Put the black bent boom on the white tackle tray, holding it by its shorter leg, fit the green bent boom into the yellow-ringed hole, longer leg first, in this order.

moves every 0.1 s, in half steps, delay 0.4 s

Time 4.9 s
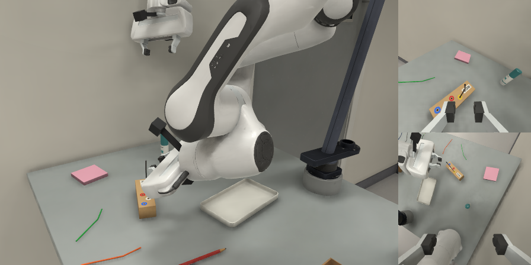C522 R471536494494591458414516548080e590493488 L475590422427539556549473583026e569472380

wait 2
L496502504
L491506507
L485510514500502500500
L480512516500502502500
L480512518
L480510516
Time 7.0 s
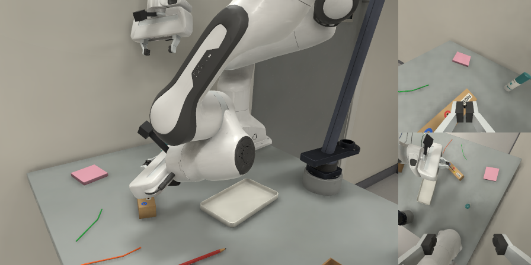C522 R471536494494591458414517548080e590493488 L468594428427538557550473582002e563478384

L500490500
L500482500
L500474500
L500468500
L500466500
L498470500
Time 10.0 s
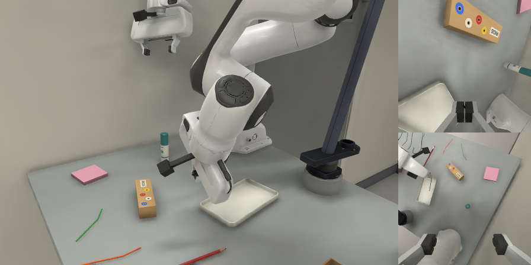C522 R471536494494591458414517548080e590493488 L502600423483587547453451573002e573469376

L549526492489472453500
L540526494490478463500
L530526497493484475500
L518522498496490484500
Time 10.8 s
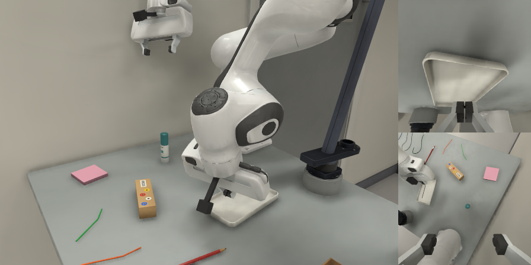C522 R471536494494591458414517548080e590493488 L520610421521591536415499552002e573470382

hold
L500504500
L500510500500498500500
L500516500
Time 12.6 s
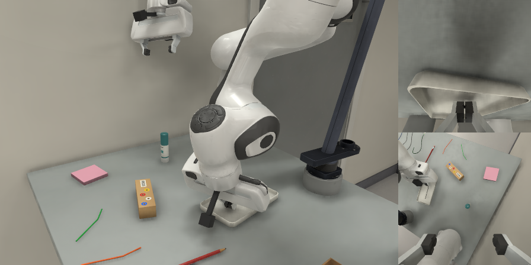C522 R471536494494591458414517548080e590493488 L520617421522591536414500551012e568474384

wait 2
L500492500
L500480500
L500460500
L500446500
L500434500
L500430498
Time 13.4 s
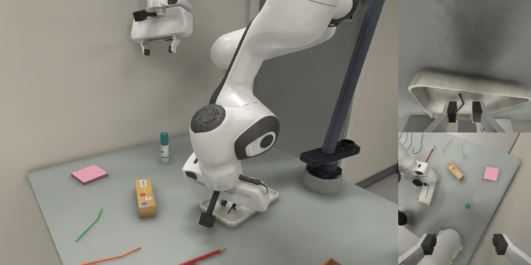C522 R471536494494591458414517548080e590493488 L520616421522591536414500551022e570473383

L500438500
L500452500
L500474500
hold
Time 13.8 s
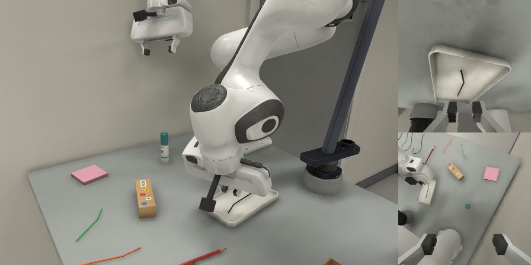C522 R471536494494591458414517548080e590493488 L520601421521591536414500551022e580465380

hold
L500500500
hold
L498500500
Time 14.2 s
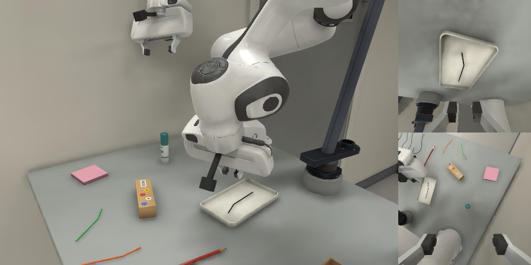C522 R471536494494591458414517548080e590493488 L520595421522591536414500551022e585462378

L492500503502506502500
L484500504503512506500
L474500503503516508500
L466500504503522510500e483510512
L460502504505528511500e479514514
L452502505506534513500e475516513
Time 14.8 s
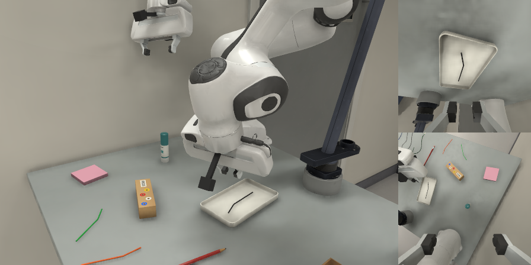C522 R471536494494591458414517548080e590493488 L519595421522591536416499554022e584463378

L446504502504538516500e471520513
L440504503504544518500e470522515
L434506499504548520500e468524518
L429508496504550520500e466528518
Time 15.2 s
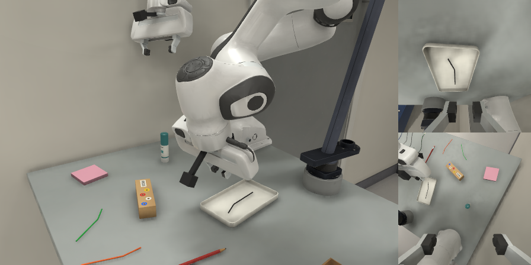C522 R471536494494591459414516548080e590493488 L511595422522591535428490569022e579466380

L427508494502554520500e466530520
L427508492500558522500e466532522
L424508490500560522500e468534522
L424508486498562520500e468538524
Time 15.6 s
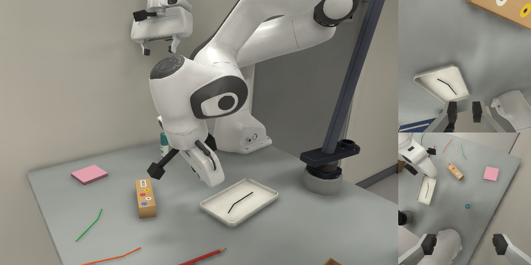C522 R471536494494591459414516548080e590493488 L497596422521593530459480589022e571471384

L426508486496564519500e468540524
L426508484494564519500e470540523
L430506484492564517500e475542525
L434504487489564513500e477542525
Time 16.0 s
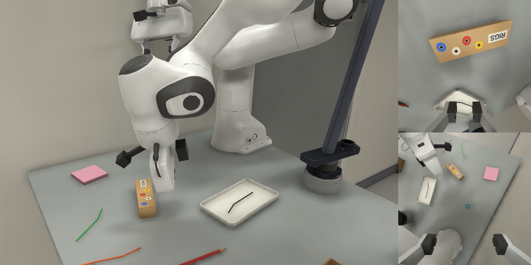C522 R471536494494591459414516548080e590493488 L480598420518596522507476597022e564480389

L438502487489562511500e478542523
L444502488487560510500e482540522
L449500492487558510500e486538522
L453498495487554508500e488536519
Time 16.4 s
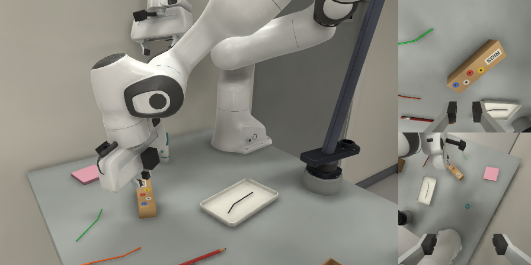C522 R471536494494591459414516548080e590493488 L464599417514599509557485581022e557489394

L459498494486548504500e490534517
L463496496488542503500e492530515
L470496499488538501500e494526515
L476496501490532501500e495522511
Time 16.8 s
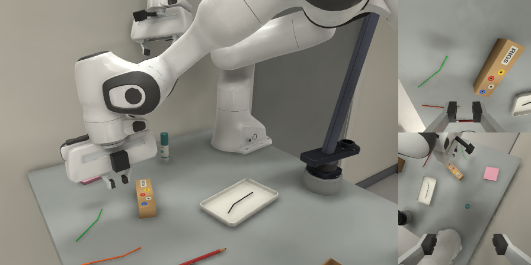C522 R471536494494591459414516548080e590493488 L452599415508599494588495547022e554498398

L482498502492524501500e497518508
L486498500492518501500e499512506
L492498501496512500500e499508506
L496500500e500504504
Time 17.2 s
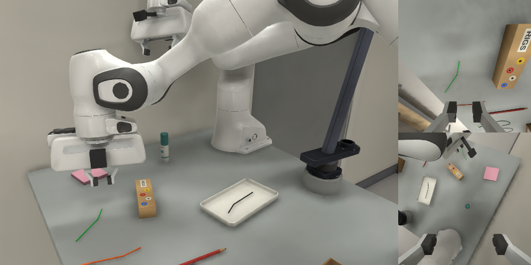C522 R471536494494591459414516548080e590493488 L444598414504598483599499516022e552504401

hold
L500502500498500500500
L500500500
hold
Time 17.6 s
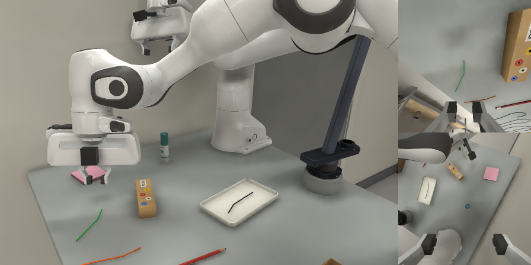C522 R471536494494591458414517548080e590493488 L442598414501598479600500504022e551506402

L500504498
L500512500
L500528500
L500542500
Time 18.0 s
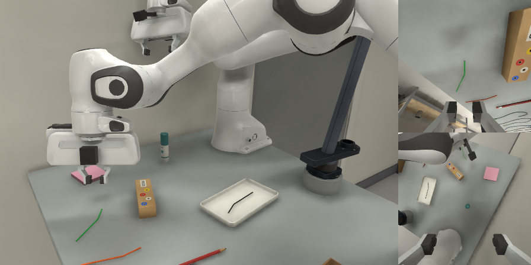C522 R471536494494591458414517548080e590493488 L442598414501598478600500504022e552506403

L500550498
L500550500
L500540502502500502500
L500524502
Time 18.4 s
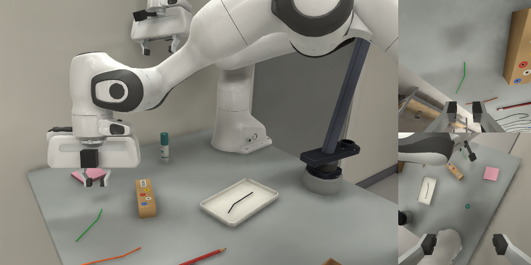C522 R471536494494591458414517548080e590493488 L442602414501598478600500504022e550509403

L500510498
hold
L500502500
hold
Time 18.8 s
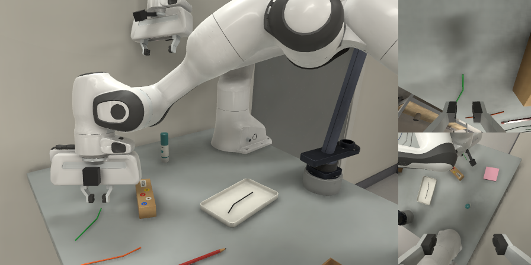C522 R471536494494591458414517548080e590493488 L442612414501598479600500504022e549513403

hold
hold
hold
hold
